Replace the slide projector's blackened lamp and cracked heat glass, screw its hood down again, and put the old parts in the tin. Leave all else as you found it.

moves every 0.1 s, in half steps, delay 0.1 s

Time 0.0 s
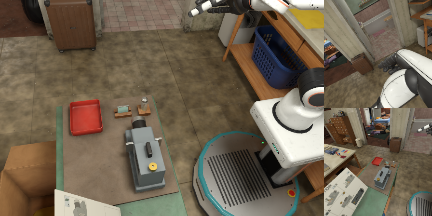C552 R545618461417554513525515596137t521485675i530648677m506649678r482650673l460647646e693572395

hold
Ri499500500m500497500
Ri497500500m500473498r500485502l500497502
Ri494500500m501438479r501441491l502469509
Ri493500499m502425446r502417458l509424494
Rm503449441r503434425l510416453
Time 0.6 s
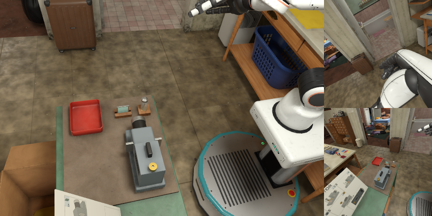C552 R545618461417554513525515596117t521484675i525648677m506596664r483603669l462623654e693572395

Rm502480460r501474440l505452435
Rm501496486r501495474l502489452
Rm500499491r501500497l500501485
Rr501500497l501500497
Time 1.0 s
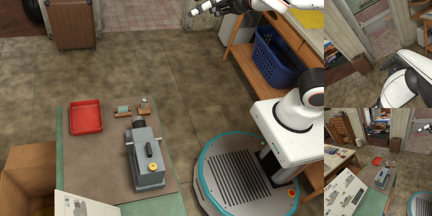C552 R545618461417554513525515596097t521484675i522643678m509562611r485556599l469555589e693572395

R500504500r501500497l501500497
R500514500m500500499r500500497l500501496e500514500
R500526500r500500497l500500498e500530500
R500538500l500501499e500540500
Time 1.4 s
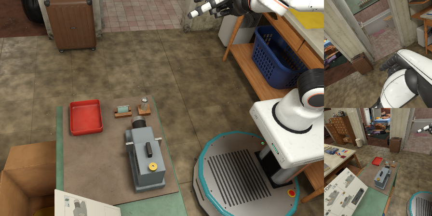C552 R545621461417554513525515596097t521484675i522643678m509562606r486557596l470555585e693573395

R500548500e500542500
R500552500e498542499
R500548500e500540500
R500540500e500540500
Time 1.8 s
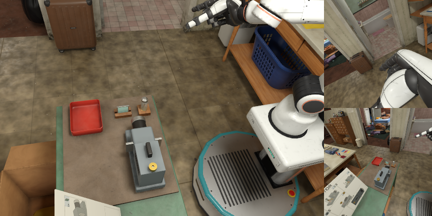C552 R545631461417554513525515596097t521484675i522643678m509562606r486557594l470556585e693582395

R500538500e500540500
R500538500e500540500
R500538500e500540500
R500538500e500540500
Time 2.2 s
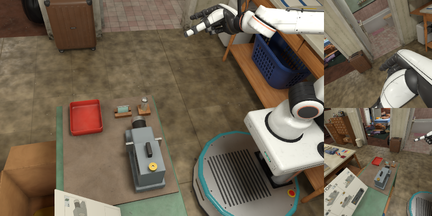C552 R545640461417554513525515596097t521484675i522643678m509562606r486557594l470556585e693590395

R500538500e500540500
R500540500e500540500
R500538500e500540500
R500538500e500540500
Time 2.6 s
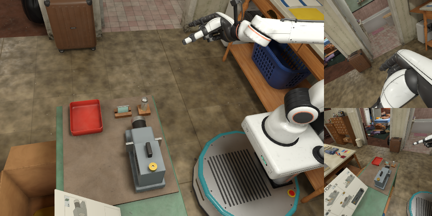C552 R545648461417554513525515596097t521484675i522643678m509562606r486557594l470556585e693599395

R500536500e500540500
R500530500e500542500
R500516500e500528500
R500504500
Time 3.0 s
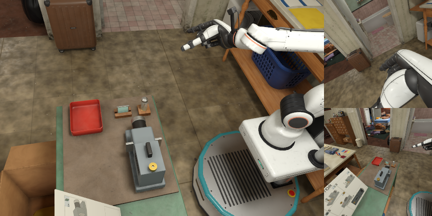C552 R545655461417554513525515596097t521484675i522643678m509562606r486557594l470556585e693608395

hold
hold
hold
hold
B504499500
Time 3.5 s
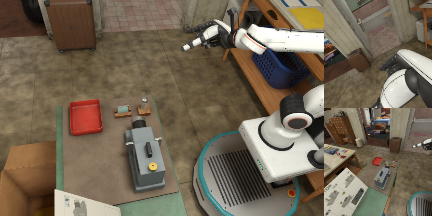C552 R545655461417554513525515596097t521484675i522643678m509562606r486557594l470556585e693609395

B516496500
B532493500
B543491500
B543491500
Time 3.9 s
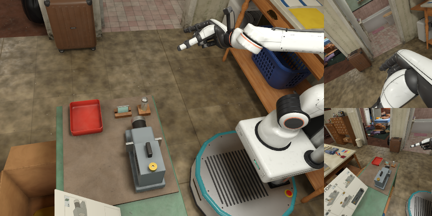C552 R539655461417553513525515596097t521484675i522643678m509562606r486557594l470556585e686609395

B534493500
B519496500
hold
hold
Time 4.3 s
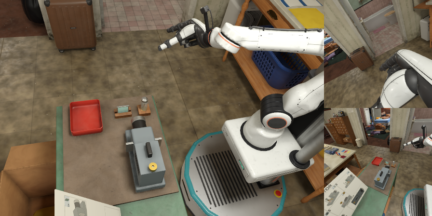C552 R522656460417554513525515596097t521484675i522643678m509562606r486557594l470556585e671609394

hold
hold
hold
hold
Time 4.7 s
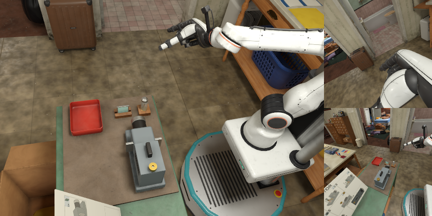C552 R524655460417554513525515596097t521484675i522643678m509562606r486557594l470556585e671609394

Ri500501500
R496498492501498498500t500506501i500496500
R494496481502496494500t500511501i500490500
R488496466503492491500t500514501i500488500
R482494449505488487500t500513500i500489500
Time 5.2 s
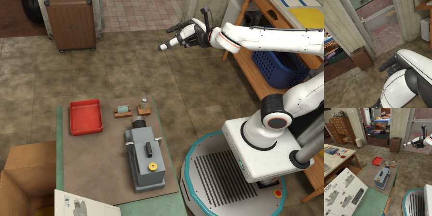C552 R523655458418555513524514596087t522491676i522637678m509562606r486557594l470556585e671609395

R474492428508482482500t500512500i500488500
R471492412510478478500t500512500i500489500
R468492396509474474500t500512500i500489500
R466496389510472472500t500511500i500488500
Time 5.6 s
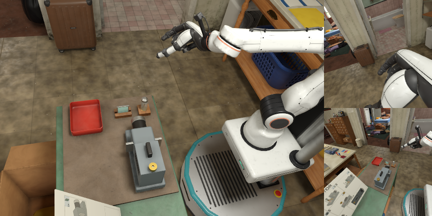C552 R519654443424565508514505599062t522508677i522621678m509562606r486557594l470556585e669608401

R468500383510470472500t500510500i500488500
R471502382511468474500t500510500i500488500
R474504379511468474500t500510500i500494500
R478506380509470474500t500510500i500495500
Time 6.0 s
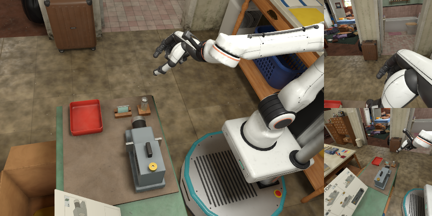C552 R513654418438579501495495600041t522522677i522606678m509562606r486557594l470556585e660605406

R480510381509470474500t500501499i500495499r500500499
R483512382508468475500t501513497i502481496m500500497r500501497l501500498
R486514381508468475500t500503500i499498500m500501500r500500499l501500500
R490514380510468476500m500500501r500500501
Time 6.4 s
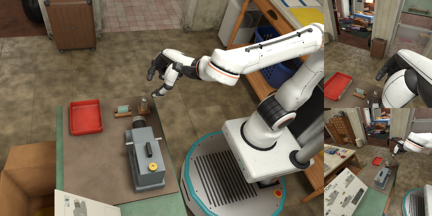C552 R510657392455589497473489596026t522531675i523595677m509561605r486557593l470556584e647603405

R493518379510468476500t500504500i500498500m500500501r499500500l500499500
R496520378508468475500t500500501i500502500r500500501l500500501
R499522379508470475500
R502524384510470478500i499505501m500500501
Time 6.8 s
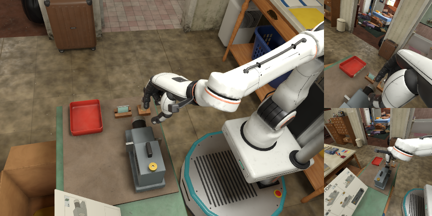C552 R509661366473596498451488586021t522536676i523594677m509562605r486557593l470555584e634603398

R506524390509470480500
R509524400507472481500
R508520420505478485500
R506514439504484489500
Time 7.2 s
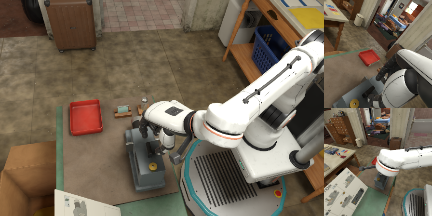C552 R511667342488599503433490573026t522533677i522600678m509561606r486557594l470556585e623605388

R505508460501488492500
R503504478499492496500
R503502491
hold
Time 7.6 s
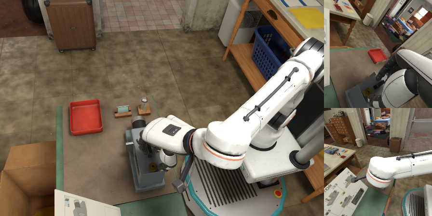C552 R513670332495600506426492567026t522533677i522600678m509561606r486557594l470556585e619607383

hold
hold
hold
hold
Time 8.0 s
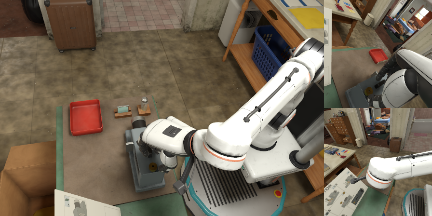C552 R513670331495600505426493566026t522533677i522600678m509561606r486557594l470556585e619607383

R501496504
hold
hold
hold
R501510503t500507500i500495500
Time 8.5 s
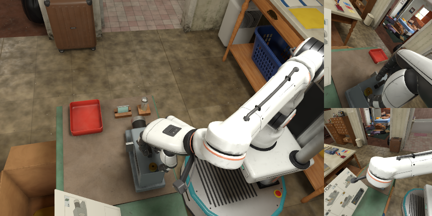C552 R513669332495600505426493566026t522533677i522600678m509561606r486557594l470556585e619607383

R502522501
R502528501t500507500i500494500
R502528501t500506500i500494500
R502524501i500494500
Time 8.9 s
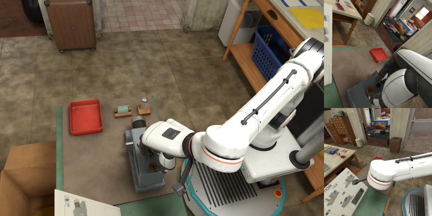C552 R513674331495600505426493566017t522540677i522595678m509561606r486557594l470556585e619607383

R501522503t500505500i500494500
R501516503t499505500i500494500
R501510503t499501500i500494500
Rt500507498i501494498m500500499r500500499l500500499
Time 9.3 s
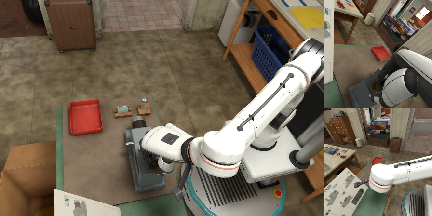C552 R513678331495600505426493566009t522544678i522588679m509561606r486557594l470556585e619607382

Rt502519494i503482494m500500496r500500496l500500497
Rt503531489i505472489m500499495l501500496
Rt503534487i505469487m500500495r500500496l501501496
R501500504500496500500i505469487m500500495r500500496l501501496
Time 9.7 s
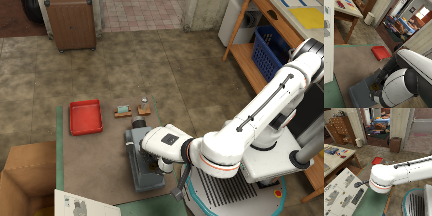C552 R513679331495600505426493566006t522546677i523586678m509561602r486557591l470556582e619607382

R501500504500480500500m500500495r500500496l501501497
R501498504498460499500m500500496r500501496l501501497
R501500504498440499500t506532488m500500496r500501496l500501497
R501500504497424501500m500500496r499501496l500501497
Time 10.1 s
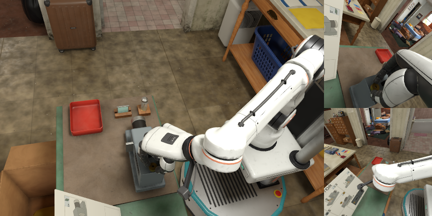C552 R513679331495600504416493554005t519547676i526585678m509562596r486557586l470557578e622606386

R501498504497420503500t508532488m500500496r499501496l500501497
R501498504497426503500
R501498503497434501500t508533488m500501497r500502498l500501498
R499498502497444503500
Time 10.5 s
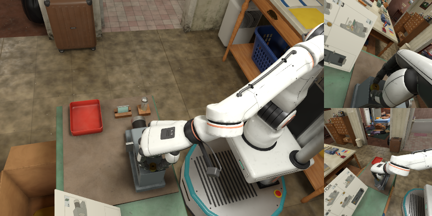C552 R513679331494600502400494501005t519547676i526585678m509562591r486558581l470559574e632603397

R499498502495452502500t509533488m500502498r500502499
R499498502496454501500
R497498501497456501500
R497496501497456501500
